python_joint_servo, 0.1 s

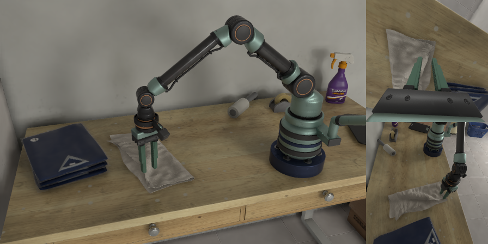R joints 0 44 83 52 69, 494 -3 66, 1 0 -100, 93 36 1, 25. Camera 587 870 718, -19 -85 -50, -97 23 -1
arm.servo_j([0.007, 0.777, 1.445, 0.912, 1.200])
arm.gripper.move(0.025)

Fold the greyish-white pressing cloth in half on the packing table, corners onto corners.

arm.servo_j([0.015, 0.752, 1.440, 0.943, 1.152])
